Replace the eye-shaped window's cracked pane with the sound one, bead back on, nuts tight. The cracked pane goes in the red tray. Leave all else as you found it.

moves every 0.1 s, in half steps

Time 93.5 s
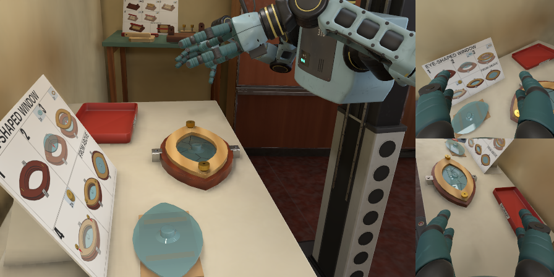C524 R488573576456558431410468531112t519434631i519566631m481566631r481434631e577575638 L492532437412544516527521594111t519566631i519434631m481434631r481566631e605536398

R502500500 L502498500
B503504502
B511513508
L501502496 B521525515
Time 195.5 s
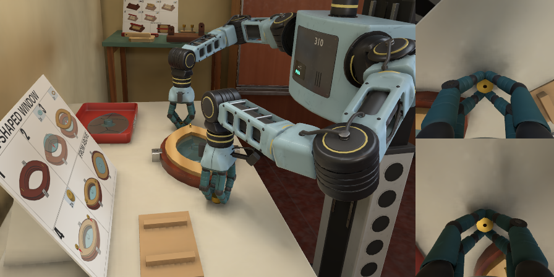C524 R478614552500600500600500492000t519495631i519507631m481507630r481494630e530543606 L504614440500600499457500410000t519507630i519493630m481494631r481506631e549559378

R502472500 L502472500m500511495
R502452500 L502452500
R502434498 L502434500
R506426491t499508496i500488494r500510495 L500426508
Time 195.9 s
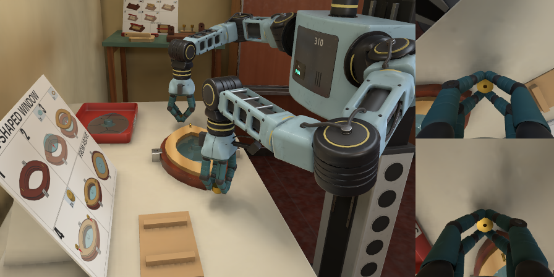C524 R478608552499600500600501491000t519495631i519507631m481507630r481494630e531541607 L504607440500600500457500410000t519507630i519493630m481494631r481506631e548557377

R511424478i500486493m500489495r500512495 L493424521t500494498i500510495m500513494r500487494
R518438457t499510495i500484492m500487494r500513493e478492491 L486438544t500493497i500511494m500514493r500486493
R527458434r500514493 L475460566t500492497i500513494m500516492r500484492
R533480419 L469482581
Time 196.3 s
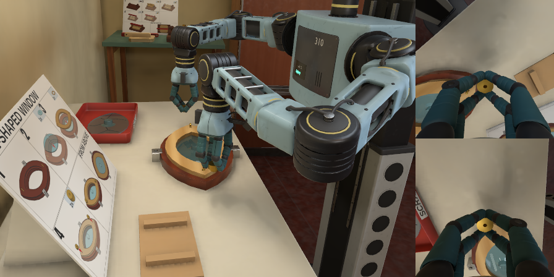C524 R481596544499600500600501491000t519495630i519507631m481507630r481494630e529539606 L501596448500600499457499410000t519506630i519494630m481495631r481506631e541554382

R537494412 L467494589i500513494
R532506423 L474506576
R523520446 L484520552
R515524473 L492524527
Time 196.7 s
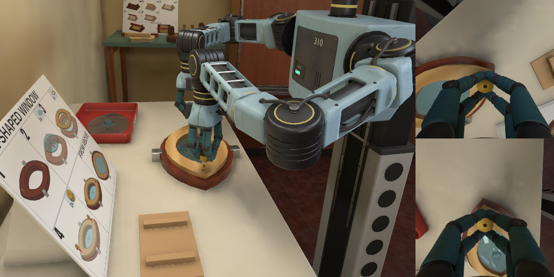C524 R485598533499600501600501492000t519496630i519507631m481507630r481494630e521542601 L496597459501600499457499410000t519506630i519494630m481495631r481506631e532555393

R507516487 L500518510
R505506495 L501508502
hold
hold
hold
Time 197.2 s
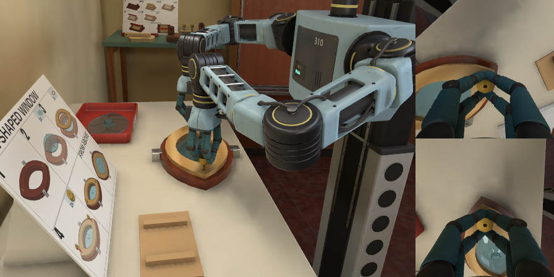C524 R486600532500600500600500491000t519496630i519507631m481507630r481494630e520543600 L496600461500600499457499410000t519506630i519494630m481495631r481506631e532556394

R502500498500490500500 L502500498502496500500
R502500498500480500500 L502500498502490500500
R502502498500466500500 L502502498500482500500
R502502498500454500500 L502504498500474500500
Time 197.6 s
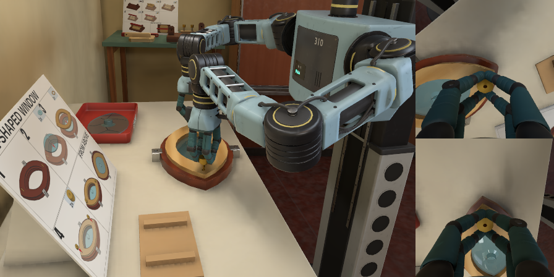C524 R486600532500600500600500501000t519496630i519507631m481507630r481494630e520543600 L496600461500600500461500408000t519506630i519494630m481495631r481506631e532556394

R502504500500444500500 L502506498500468500500
R502504500500440500500 L502506498500462500500
R502506498500438500500 L502508498500460500500
R502506498500436500500 L502508498500460500500
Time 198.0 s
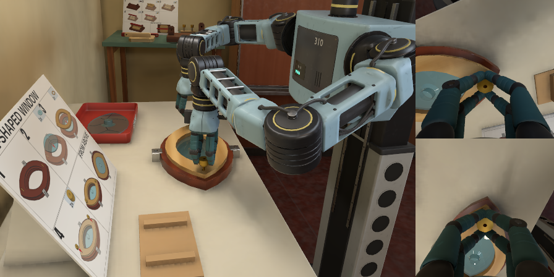C524 R486601532500600500592500539000t519496630i519507631m481507630r481494630e520544600 L496601461500600500484500401000t519506630i519494630m481495631r481506631e532558395

R502508498500436500500 L502510498502462502500
R502510498500436500500 L502510498502464502500
R502512498500440500500 L502512498500468500500
R502510498500444500500 L502510498500470500500
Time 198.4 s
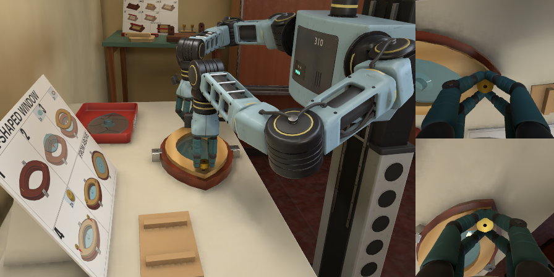C524 R486603532500600500574500567000t519495630i519507631m481507630r481494630e520544600 L496603461500600500503500400000t519506630i519494630m481495631r481506631e533559395

R502508498500454502500 L502508498500476500500
R502506498500466502500 L502504498500482500500r500484492
R502502499500480500500 L503504497
L503504497500496500500
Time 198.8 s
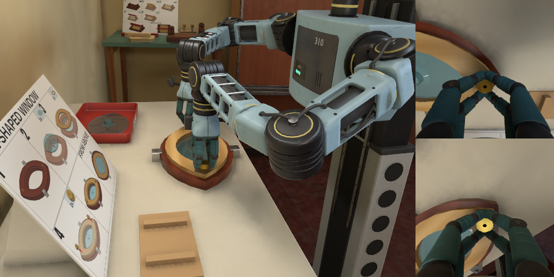C524 R486604532500600500557500582000t519496630i519507631m481506629r481494630e520545600 L496604461500600500515500401000t519506630i519494630m481494631r481506631e533560395

hold
hold
R502502498500546500500e498494500 L502504498500546500500
R502502498500592500500 L502504498500592500500
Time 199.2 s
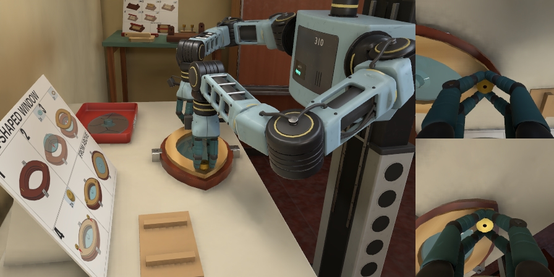C524 R486604532500600500566500575000t519496630i519507631m481506630r481494630e520544600 L496604461499600500503500400000t519506630i519494630m481494631r481506631e533560395

R502502498500628500500 L502504498500628500500
R502502498500640500500 L501504496500638500500
R502502498500642500500 L501504496498642500500
R502502498500642500500 L500504498498642500500
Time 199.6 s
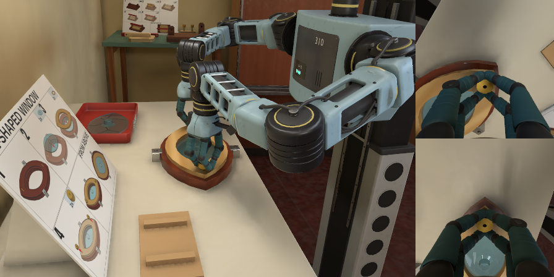C524 R486604532499600499600501505000t519496630i519507631m481506630r481494630e520544600 L496604461500600500431500428000t519506630i519494630m481494631r481506631e532557394

R502502499500642498500 L500504498500642500500
R502504499500644498500 L500504498500642500500
R502504499500644498500e498500500 L501504496500642500500
R502502499500644500500 L500504498500642502500
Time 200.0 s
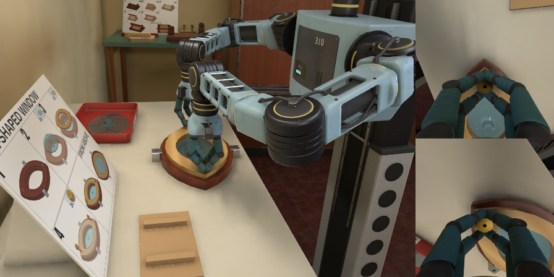C524 R486604532500600500571500430000t519496630i519507631m481506630r481494630e520545600 L496604461500600500400500503000t520506630i519494630m481494631r481506631e532553393

R502502499500644500500 L500504498500642500500
R502502499500642500500 L500504498500642500500
R502502499500642498500 L500504498500642500500
R502502499500642500500 L500504498500642502500
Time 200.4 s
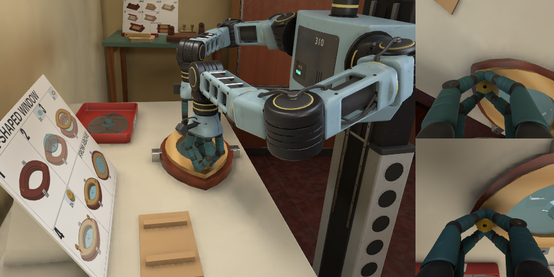C524 R486604532500600500507500400000t519496630i519507631m481506630r481494630e520546600 L496604461500600500427500568000t520506630i519494630m481494631r481506631e531551393

R502502499500644500500 L500504498500642502500
R502502499500644500500 L500504498500642500500
R502502499498644500500e500496500 L500504498500642500500
R502502498498644500500 L500504498500644500500
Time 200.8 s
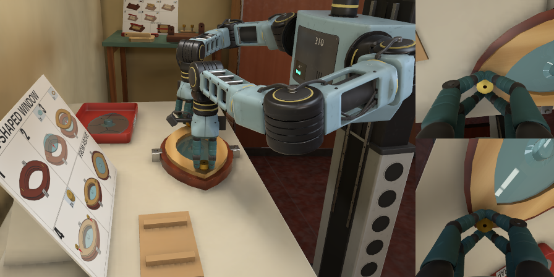C524 R486604532500600500430500428000t519496630i519507631m481506630r481494630e520546600 L496604461500600500501500600000t520506630i519494630m481494631r481506631e531548393

R502502498500642500500 L500504498500644500500
R502502498500642500500 L500504498500642500500
R502502498500642500500 L502504498500642500500
R502502498500644500500 L502504498502642500500
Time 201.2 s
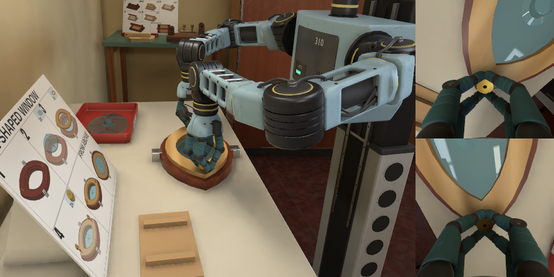C524 R486604532500600500401500513000t519496630i519507631m481506630r481494630e520546600 L496604461500600500581500558000t520506630i519494630m481495631r481506631e530546392

R502502498500644500500 L502504498500642500500
R502502498500644500500 L502504498500642500500
R502502498500644500500 L502504498500642500500
R502502498500642500500e500500500 L502504498500642500500
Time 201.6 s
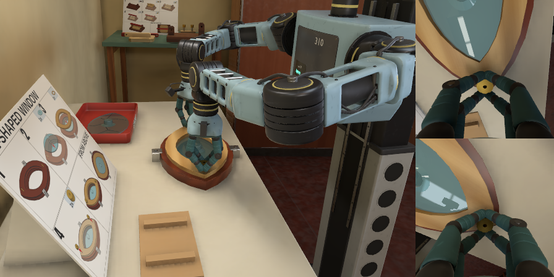C524 R486604532500600500444500583000t519496630i519507631m481506630r481494630e521547600 L496604461500600500598500480000t520506630i519494630m481495631r481506631e530544392

R502502500500642500500 L502504498500642500500
R502502500500636500500 L502504498500636500500
R502502498502598500500 L502504498500596500500
L502504498500552500500
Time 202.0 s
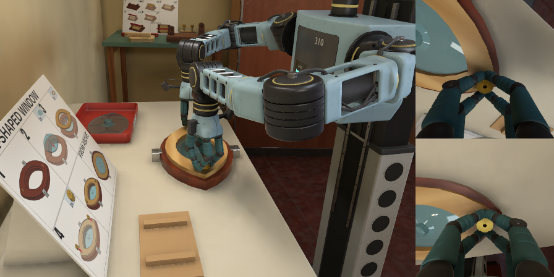C524 R486604532500600500509500600000t519496630i519507631m481506630r481494630e521547600 L496604461499600500562501422000t520506630i519494630m481495631r481506631e530543392

hold
R502502500500506500500
hold
hold
R502502498500498500500t499508496i500486493m500489495r500511494 L502504498500498500500t499494497i500511494m500514493r500486493
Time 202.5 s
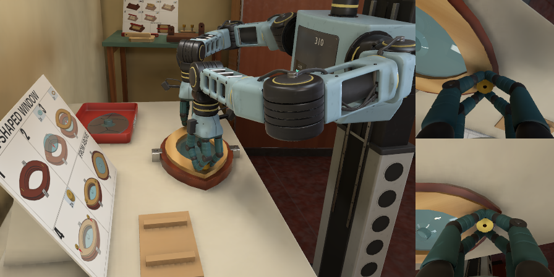C524 R486604532500600500513500599000t519496630i519507631m481506630r481494630e521547600 L496604461499600500559501419000t520506630i519494630m481495631r481506631e530543392

R502502499500486500500t499500499i500495497m500497498r500503498 L502504499500486500500t499501499i500503498m500504497r500496497
R502500499500450500500t499491501i500505500m500507501r500493501 L502502499500450498500t499508501i500494501m500493500r500506500
R502500498500408500500t499489501i500509500m500510501r500490501 L502502498500408498500t499510501i500490501m500490500r500510500
R502498498500378500500t499488501i500510501m500511502r500489502 L502500498500380500500t499509502i500489502m500490501r500511501
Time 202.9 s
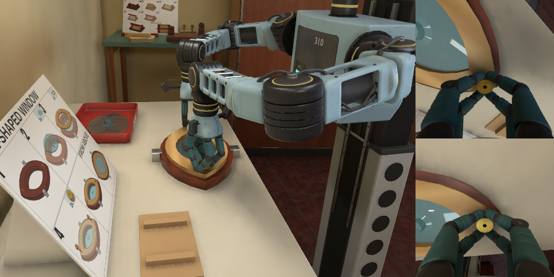C524 R486604532500600500488500599005t519489631i519510631m481510630r481490630e521547600 L496604461500600500577500436004t519512630i519491630m481490631r481509630e530543392

R502498500500366500500t500492500i500509500m500509501r500491501 L502498498500366500500i500490501m500492500r500511501
R502496500500364500500t500498500i500504500m500503501r500497500e496490499 L502496498500364500500t500502501i500496501m500497501r500505501
R502496500500362500500i500501500 L502496499500362500500i500499500m500499500r500501500
R502496499500362500500i500498500m500499500r500501500 L502496499500364500500t500499500i500501500r500498500e500500500
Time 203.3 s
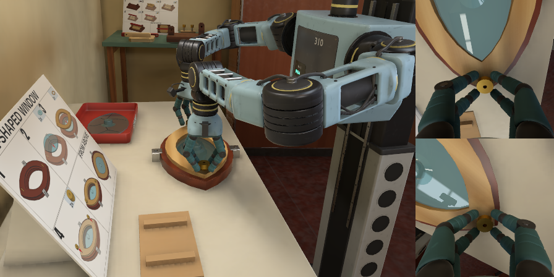C524 R486604532500600500421500561019t518483631i519518631m481517631r481483631e520546600 L496604461500600500599500511018t518517631i519483631m481483631r481518631e530545392

R502496499500362500500r500501500 L502498499500364500500
R502498499500362500500 L502498499500364500500
R502498499500362500500 L502498499500362502500i500501500
R502498499500362500500 L502498499500362502500
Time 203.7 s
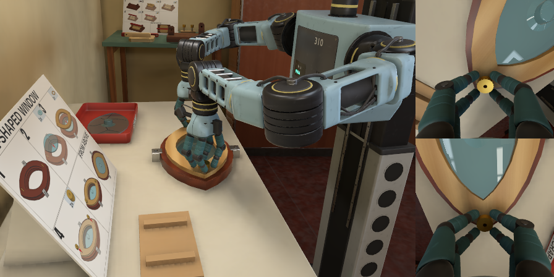C524 R486604532500600500401500483016t518484631i519516631m481517631r481484631e520546600 L496604461500600500561500579016t518516631i519483631m481484631r481516631e530545392

R502498498500362500500 L502500498500362500500
R502498498500362500500 L502500500502364500500
R502500500500362500500 L502500500500364500500
R502500500500362500500 L502500498500364500500
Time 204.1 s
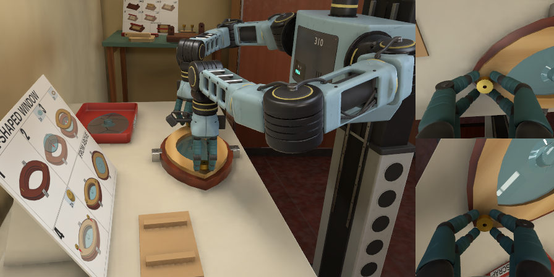C524 R486604532500600500445500417016t518484631i519516631m481517631r481484631e520546600 L496604461500600500484500599015t518516631i519484631m481484631r481516631e530548392

R502500500500362500500e498494500 L502500498500362500500
R502498498500362500500 L502500498500362500500
R500498498500362500500 L502500498500362500500
R502500498500362500500 L502500498500364500500
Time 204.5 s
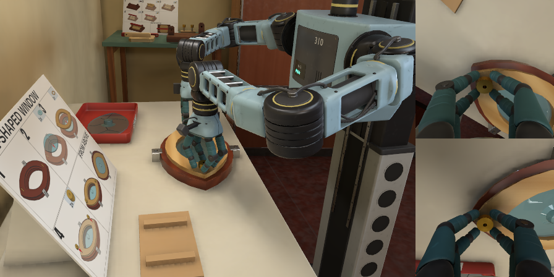C524 R486604532500600500523500403016t518484631i519516631m481517631r481484631e520545600 L496604461500600500417500556015t518516631i519484631m481484631r481516631e531550393

R502500498500362500500 L502498500500364500500
R502498498500362500500 L502500500500364500500
R502498498500362502500 L502500500500364500500
R502498498500364502500 L502500498500362500500
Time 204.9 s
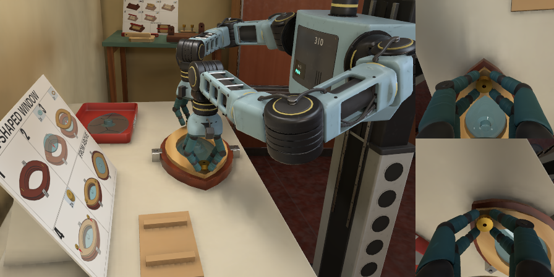C524 R486604532500600500581500442016t518484631i519516631m481517631r481484631e520545600 L496604461500600500401500489015t518516631i519484631m481484631r481516631e532553393

R502500498500364500500e496492499 L502500498500362500500
R502498498500362500500 L502498498500364500500
R502498498500362500500 L502500498500364500500
R502498498500362502500 L502500498500364500500
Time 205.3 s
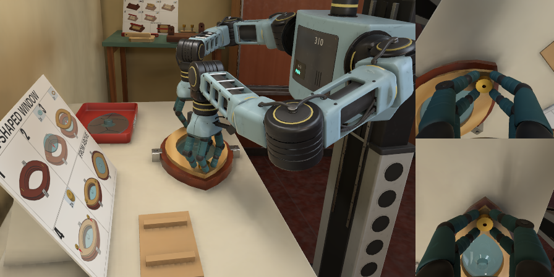C524 R486604532501600500596500529016t518484631i519516631m481517631r481484631e520544600 L496604461500600500448500414015t518516631i519484631m481484631r481516631e532556394

R502500500500370502500 L502500498500370500500
R502500500500408502500 L502498498500408500500
R502498500500450500500 L502498500502452500500
R502498498
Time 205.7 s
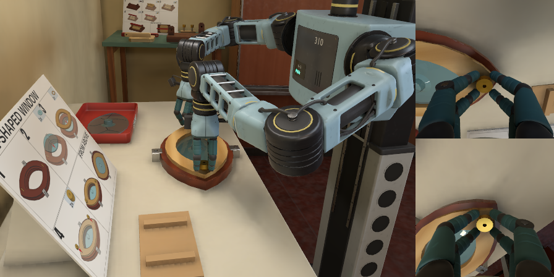C524 R486604532500600500563500578016t518484631i519516631m481517631r481484631e520544600 L496604461500600500505500400015t518516631i519484631m481484631r481516631e533558394

L502500498500496500500
hold
hold
hold
Rt500505500i500495500m500495500r500505500 Lt500494500i500505500m500505500r500495500
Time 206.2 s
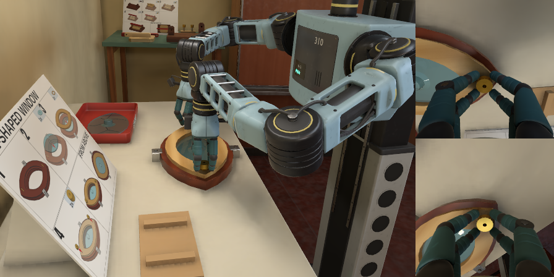C524 R486604532500600500561500579016t518484631i519516631m481517631r481484631e520544600 L496604461500600500507500400015t518516631i519484631m481484631r481516631e533559394

hold
Rt500505500m500495500r500505500 Lt500494500i500505500m500505500r500495500
Rt500505500i500495500m500495500r500505500 Lt500494500i500505500m500505500r500495500
Rt500505500i500495500m500495500r500505500 Lt500494500i500505500m500505500r500495500
